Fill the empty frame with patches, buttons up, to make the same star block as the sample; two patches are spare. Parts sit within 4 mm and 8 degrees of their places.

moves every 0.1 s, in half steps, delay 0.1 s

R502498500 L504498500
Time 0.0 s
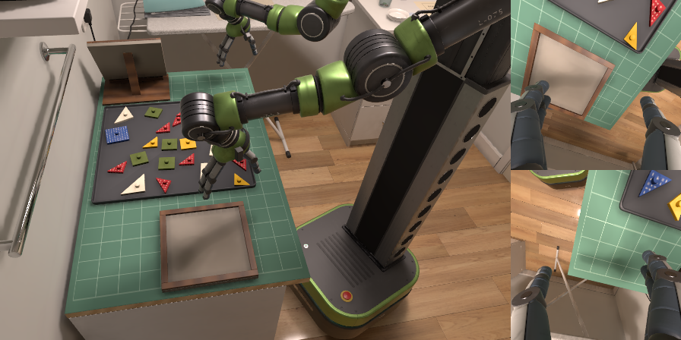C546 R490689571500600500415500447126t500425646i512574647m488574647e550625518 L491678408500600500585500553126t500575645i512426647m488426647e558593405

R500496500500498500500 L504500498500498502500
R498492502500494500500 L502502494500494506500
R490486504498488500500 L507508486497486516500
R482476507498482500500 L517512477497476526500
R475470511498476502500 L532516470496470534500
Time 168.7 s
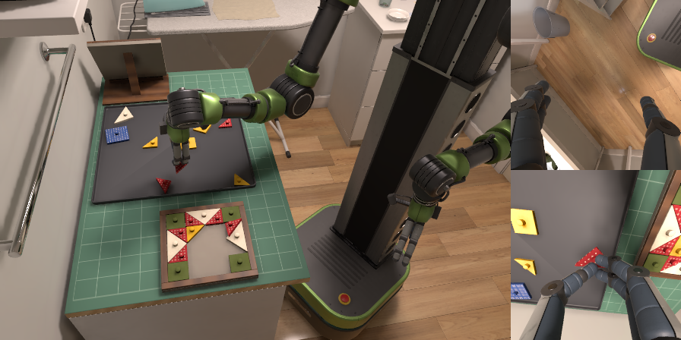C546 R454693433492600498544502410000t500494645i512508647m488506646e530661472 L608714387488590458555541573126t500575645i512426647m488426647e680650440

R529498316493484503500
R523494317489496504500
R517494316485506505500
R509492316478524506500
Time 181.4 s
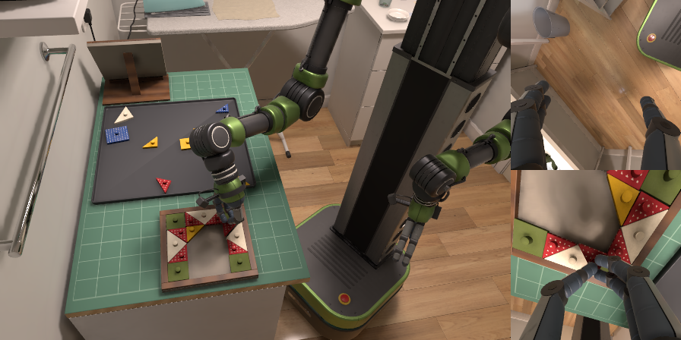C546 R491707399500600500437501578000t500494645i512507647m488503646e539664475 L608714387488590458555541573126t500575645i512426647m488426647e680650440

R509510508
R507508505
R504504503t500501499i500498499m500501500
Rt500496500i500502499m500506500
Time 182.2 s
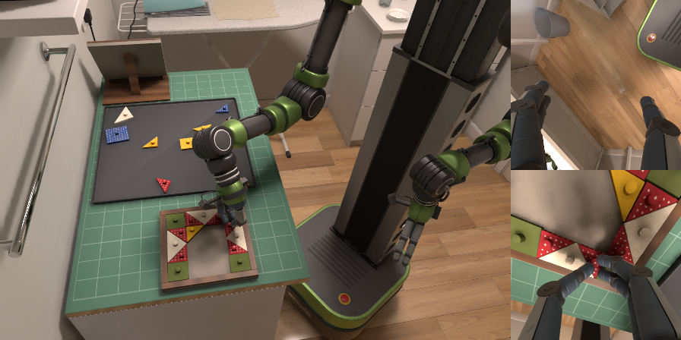C546 R492709400500600500437501578007t500487646i512512647m488511647e540665476 L608714387488590458555541573126t500575645i512426647m488426647e680650440

Rm500501500
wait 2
R502488502
R500476502
R494462509502502500500
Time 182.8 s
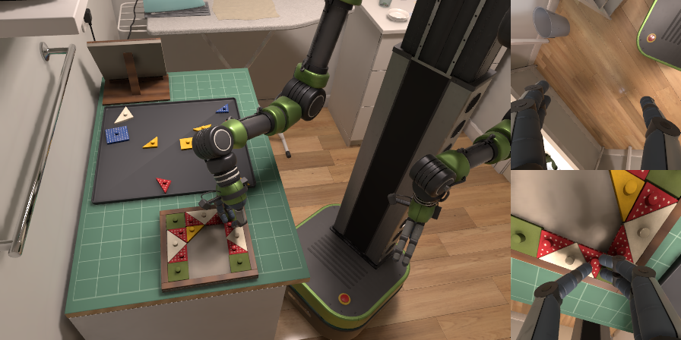C546 R492708400500600500437501578010t500486646i512513647m488513647e540665476 L608714387488590458555541573126t500575645i512426647m488426647e680650440

R486456518502508500500
R468456539500518500500
R449462562500530500500
R428472588500544500500
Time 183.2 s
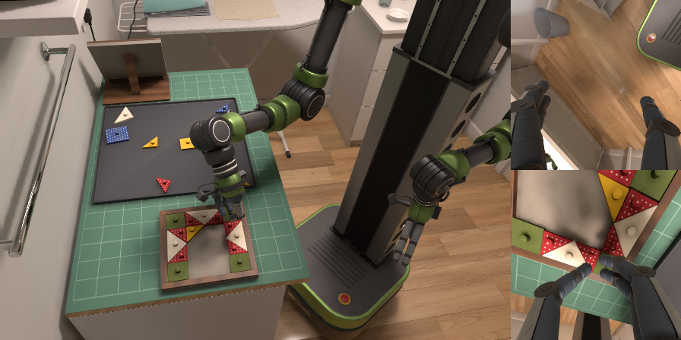C546 R489702404500600500441500581010t500486646i512513647m488513647e539665477 L608715387488590458555541573126t500575645i512426647m488426647e680650440

R410480609500556500500
R397490623500564500500
R391494630500568500500
R389498631502568502500
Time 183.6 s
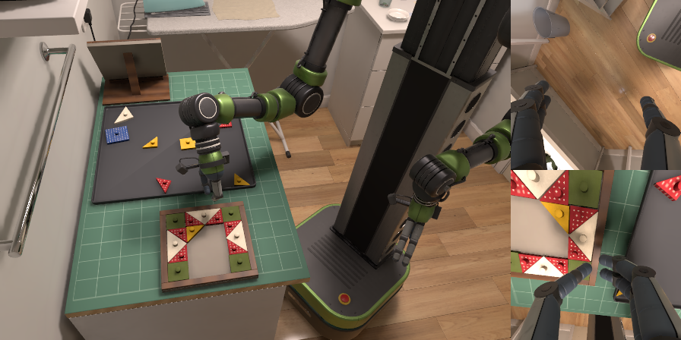C546 R474699420501600499468501595010t500486646i512513647m488513647e538666483 L608714387488590458555541573126t500575645i512426647m488426647e680650440

R389498633502568502500
R389500633502568502500
R389498633502566500500
R389500633502566500500
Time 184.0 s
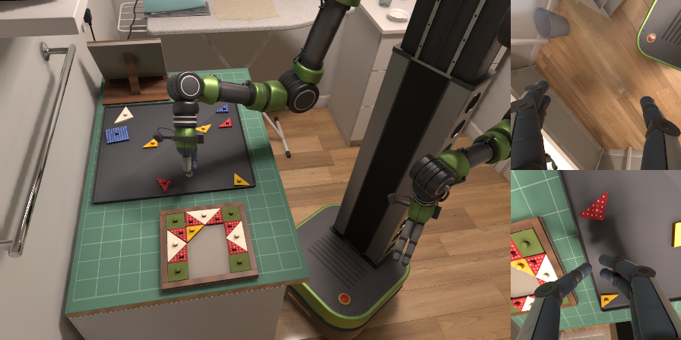C546 R457699441500600499505501600010t500486646i512513647m488513647e535665488 L608714387488590458555541573126t500575645i512426647m488426647e680650440

R387498633502564500500
R389500633502564502500
R387498633502562502500
R387498633502560502500
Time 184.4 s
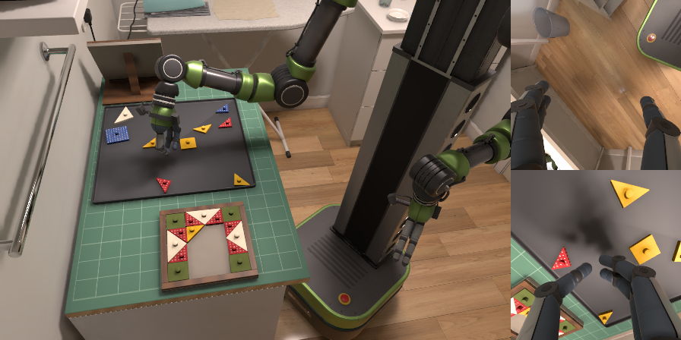C546 R439699462501600499539500592010t500486646i512513647m488513647e527663492 L608714387488590458555542573126t500575645i512426647m488426647e680650440

R387498633502558502500
R387506631502556502500
R389516631502554502500
R390526627502552502500
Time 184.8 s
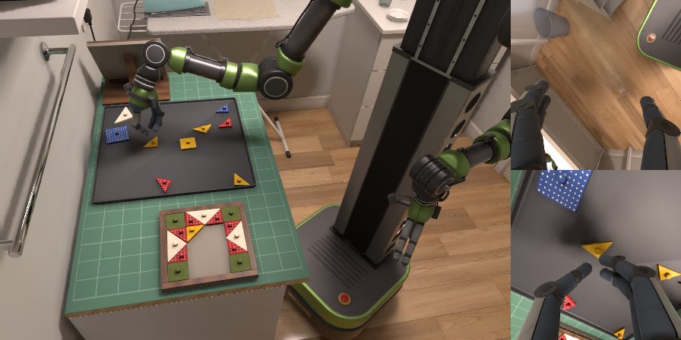C546 R421700483501600499566500575010t500486646i512513647m488513647e515658497 L608714387488590458555542573126t500575645i512426647m488426647e680650440

R394530624502548502500
R405530612502544502500
R418526598502536502500
R436522577502528502500
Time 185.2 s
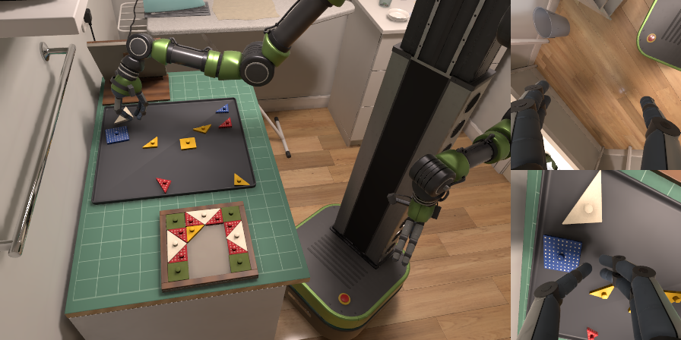C546 R404705502501600499583500555010t500486646i512513647m488513647e503650503 L608714387488590458555542573126t500575645i512426647m488426647e680650440

R452518558502522502500
R468512537
R482508521502508500500
hold
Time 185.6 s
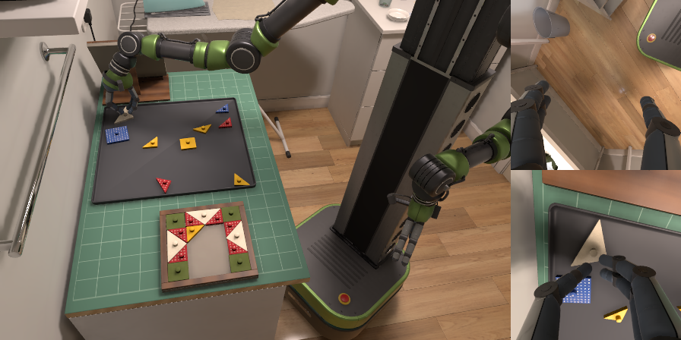C546 R396708511500600500589500545010t500486646i512513647m488513647e497644506 L608714387488590458555542573126t500575645i512426647m488426647e680650440

hold
hold
hold
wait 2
R502496498
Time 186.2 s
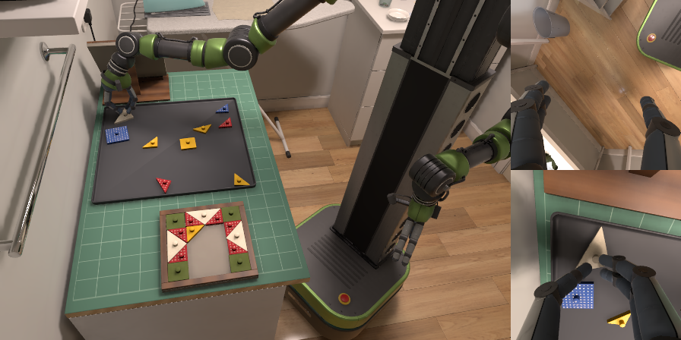C546 R395708512500600500590500544010t500486646i512513647m488513647e496644506 L608714387488590458555541573126t500575645i512426647m488426647e680650440

hold
R505496497
hold
R504496499
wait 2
R504504501
R504512501
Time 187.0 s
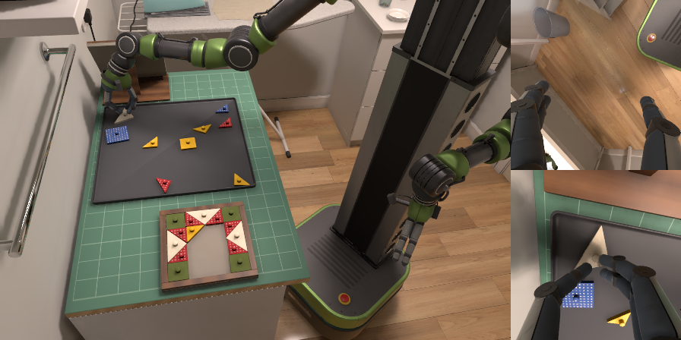C546 R395708512500600500590500544010t500486646i512513647m488513647e496644506 L608714387488590458555542573126t500575645i512426647m488426647e680650440

R504514501
R504512501
R504508501
hold
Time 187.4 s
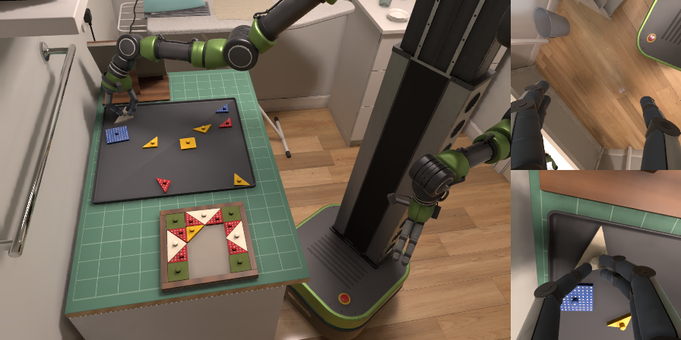C546 R396711512501600500590499544010t500486646i512513647m488513647e496644506 L608714387488590458555541573126t500575645i512426647m488426647e680650440

hold
Rt500505500i500496500m500495500
R502496498i500495500m500494500
Rt500505500i500495500
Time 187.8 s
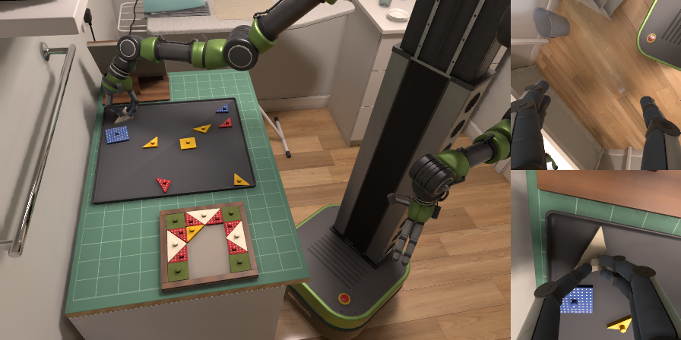C546 R396711512500600500590500544006t500488646i512511647m488511647e496644506 L608714387488590458555541573126t500575645i512426647m488426647e680650440

Rt500506500i500495500m500494500
Rt500502499i500499499m500498499
Rt500505498i500496498m500496498
Rt500505497i500495498m500496498
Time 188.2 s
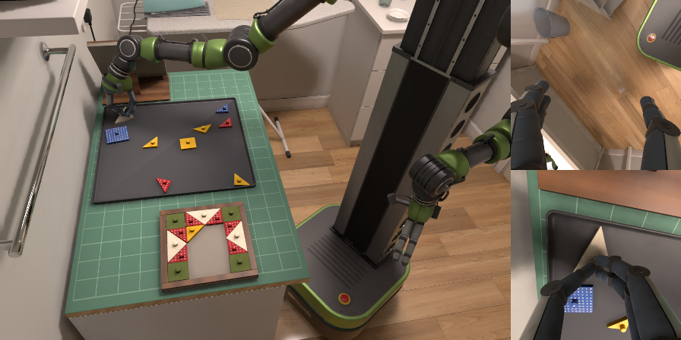C546 R396711512500600500590500544000t500493645i512508646m488504646e496644506 L608714387488590458555541573126t500575645i512426647m488426647e680650440

Rt500505498
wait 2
R504490501
R504480501
R502464500
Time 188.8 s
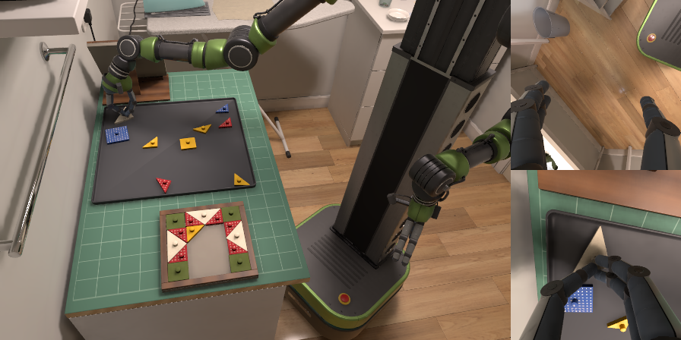C546 R396710512500600500590500544000t500494645i512508647m488503646e496644506 L608714387488590458555541573126t500575645i512426647m488426647e680650440

R502450500
R502448498
R504454499
R504468499
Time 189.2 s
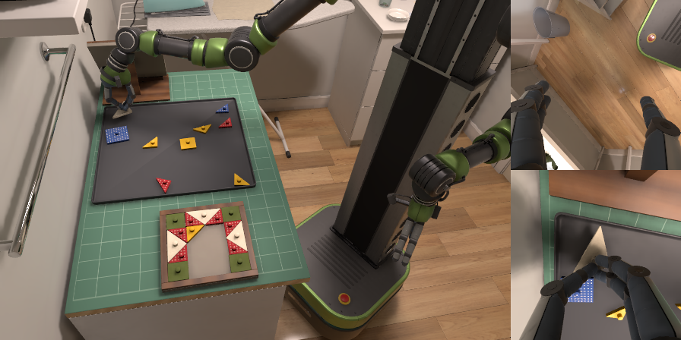C546 R396703512500600500590500544000t500494645i512508647m488503646e497645506 L608714387488590458555542573126t500575645i512426647m488426647e680650440

hold
hold
hold
hold
R508488491500498500500
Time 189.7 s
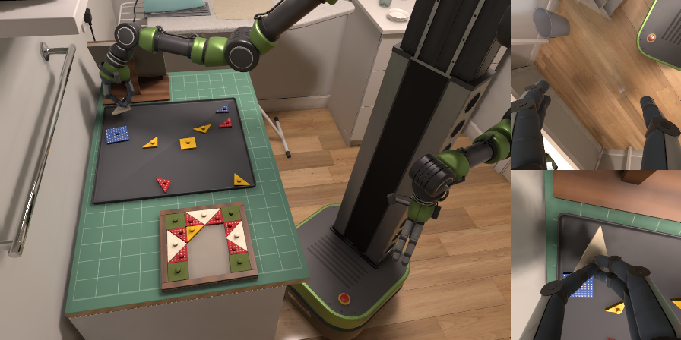C546 R396701512500600500590500544000t500494645i512508647m488503646e497645506 L608714387488590458555541573126t500575645i512426647m488426647e680650440

R514482480500494500500
R529482455500486502500
R544488429500476502500
R563494398500466500500
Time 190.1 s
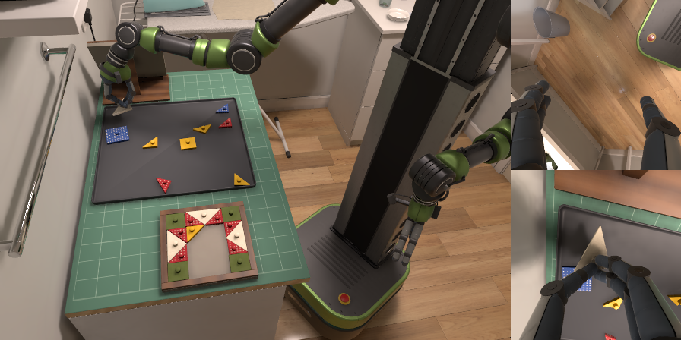C546 R399699506500600500587500550000t500494645i512508647m488503646e500648504 L608714387488590458555542573126t500575645i512426647m488426647e680650440

R577496376500456500500
R587498358500450500500
R592498351498446500500
R595498347498444498500
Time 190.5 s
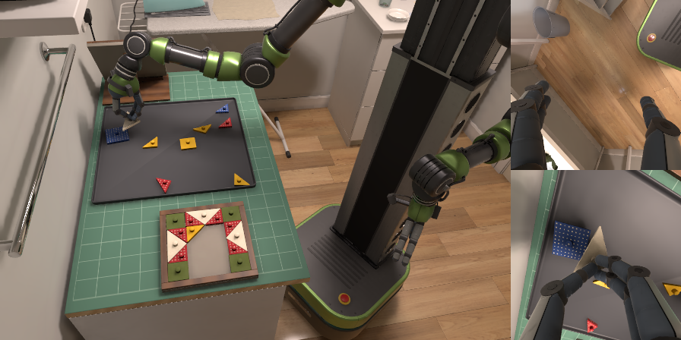C546 R411699486499600500572500570000t500494645i512508647m488503646e510655497 L608714387488590458555541573126t500575645i512426647m488426647e680650440

R595498347498442498500
R595498347500440498500
R595498347500438500500
R595498345498438500500
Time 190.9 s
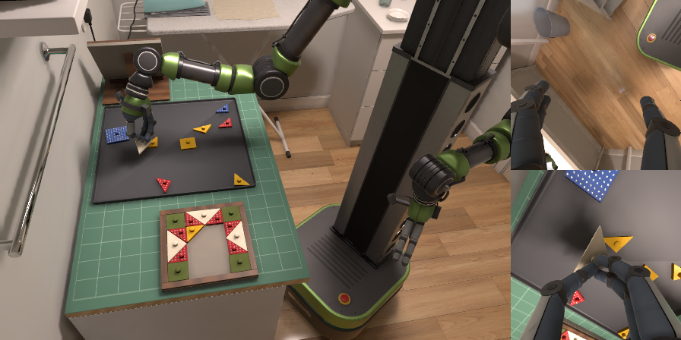C546 R426699461500600501546499589000t500494645i512508647m488503646e518659490 L608714387488590458555541573126t500575645i512426647m488426647e680650440

R595498347498436500500
R595498347498436498500
R595498347498436498500
R595498347498436498500
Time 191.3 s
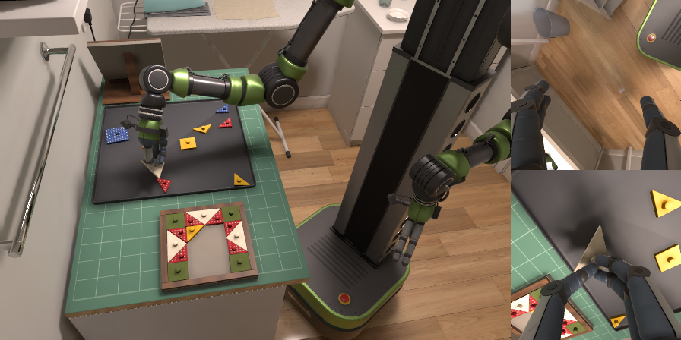C546 R440699437500600501512500599000t500494645i512508647m488503646e522660483 L608714387488590458555541573126t500575645i512426647m488426647e680650440

R595498347498436498500
R593498347498436500500
R593498347498436500500
R595498347498438500500
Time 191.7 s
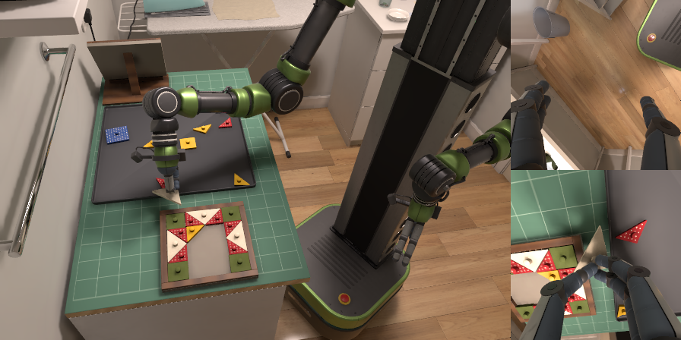C546 R455699413500600500477500597000t500494645i512508647m488503646e523659474 L608714387488590458555541573126t500575645i512426647m488426647e680650440

R594498349498438500500
R592500351498440500500
R589502358500444500500
R580508371500450500500
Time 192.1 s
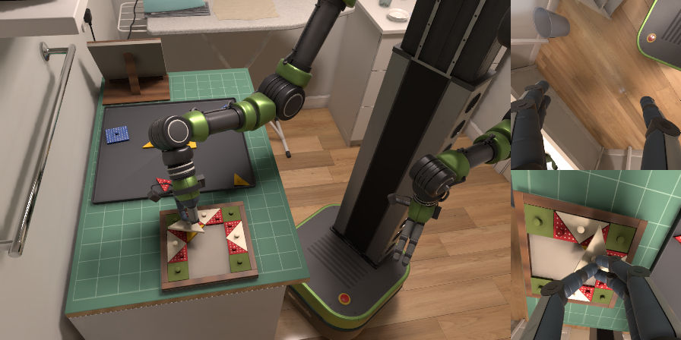C546 R469699389500600500447500585000t500494645i512508647m488503646e522654462 L608714387488590458555541573126t500575645i512426647m488426647e680650440

R571514387498456500500
R556518411498466500500
R543518433498474500500
R528514459498484500500
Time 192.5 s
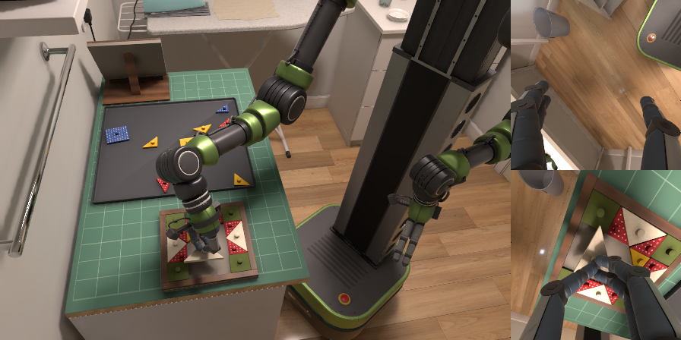C546 R479702372500600500430499572000t500494645i512508647m488503646e522649451 L608715387488590458555541573126t500575645i512426647m488426647e680650440

R517508477498490500500
R508504489
hold
hold
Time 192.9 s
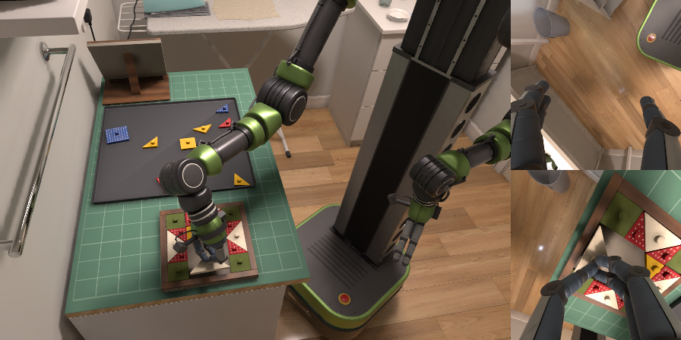C546 R481703369500600500427500568000t500494645i512508647m488503646e522647449 L608714387488590458555541573126t500575645i512426647m488426647e680650440

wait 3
R501500504
hold
R499500504
R499498504
hold
hold
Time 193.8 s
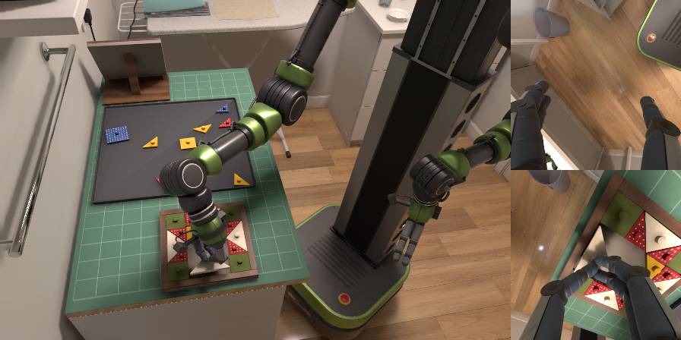C546 R481703370500600500427500568000t500494645i512508647m488503646e522648449 L608714387488590458555541573126t500575645i512426647m488426647e680650440

hold
R502508500
R502516498500502500500
R502522498
R502522500
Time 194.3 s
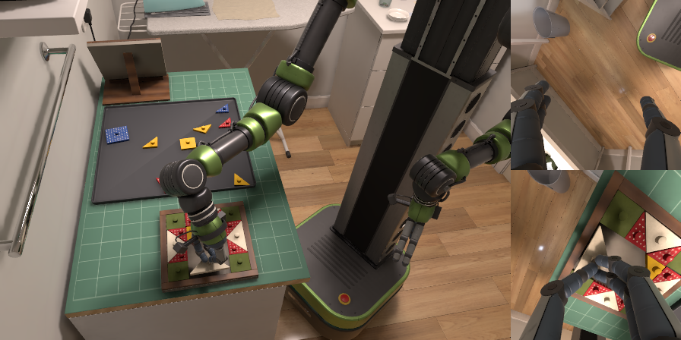C546 R481705369500600500427500569000t500494645i512508647m488503646e522647449 L608714387488590458555541573126t500575645i512426647m488426647e680650440

R502518500
R502514498
R502510498
R500508498
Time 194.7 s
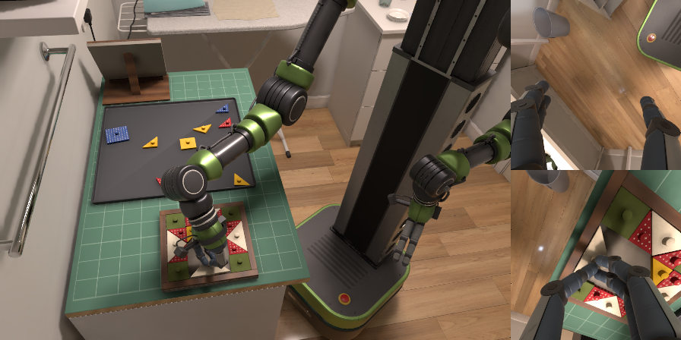C546 R481708369500600500428500569000t500494645i512508647m488503646e522647449 L608714387488590458555541573126t500575645i512426647m488426647e680650440

Rt500501499i500498499m500501500
Rt500496500i500502499m500506500
Rt500493501i500505500m500509501
R502498502t500492501i500505500m500508501
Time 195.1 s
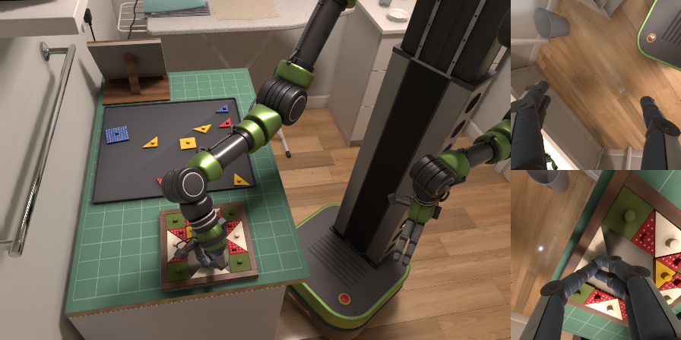C546 R481709369500600500428500569000t500492644i512508646m488506646e522647449 L608714387488590458555541573126t500575645i512426647m488426647e680650440

hold
hold
hold
hold
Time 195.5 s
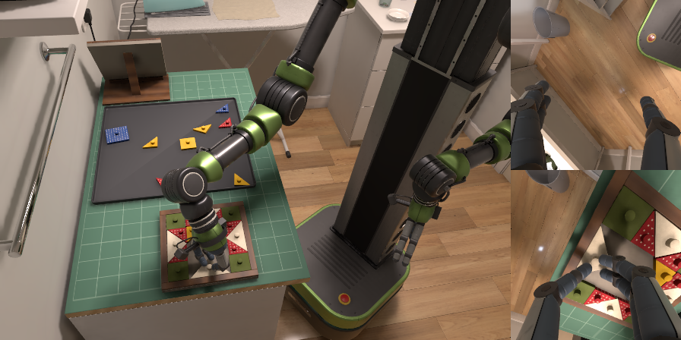C546 R481709369500600500428500569010t500486645i512513647m488513647e522647449 L608714387488590458555541573126t500575645i512426647m488426647e680650440

hold
R502488502
R501476504
R502462511500502500500
R501456525500504500500
R502456551500508500500
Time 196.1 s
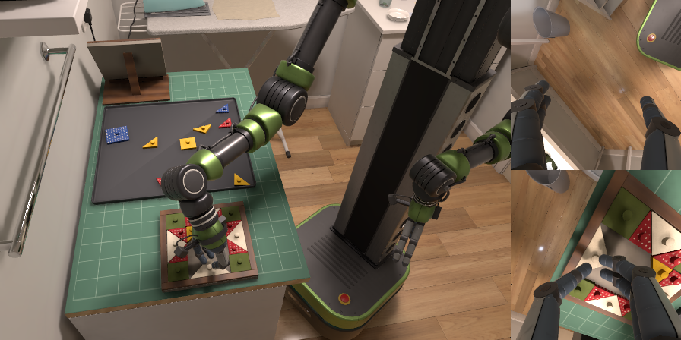C546 R481705369500600500428500569010t500486645i512513647m488513647e522648450 L608714387488590458555541573126t500575645i512426647m488426647e680650440

R502460584500512500500
R504472619500518500500
R506482648500524498500
R506490668500530498500
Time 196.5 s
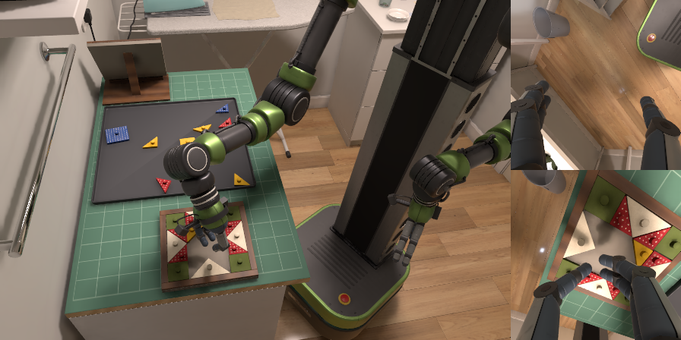C546 R481700382500600499433500574010t500486645i512513647m488513647e528657462 L608715387488590458555541573126t500575645i512426647m488426647e680650440

R506496678502534498500
R508498681502536500500
R508500681502538500500
R508500681502540500500
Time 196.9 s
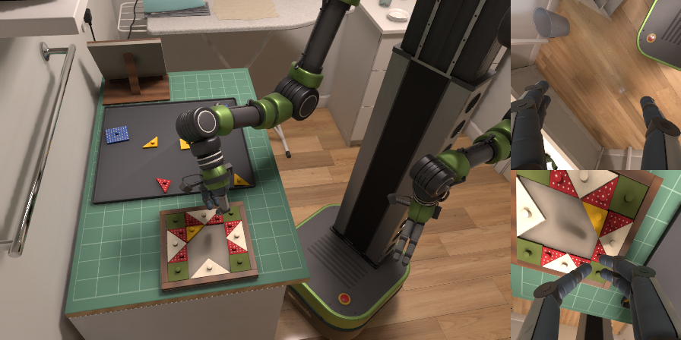C546 R482699410500600499447501585010t500486645i512513647m488513647e539665480 L608714387488590458555541573126t500575645i512426647m488426647e680650440

R507500683502544498500
R507500683502548498500
R507500683502552500500
R508500681502556500500
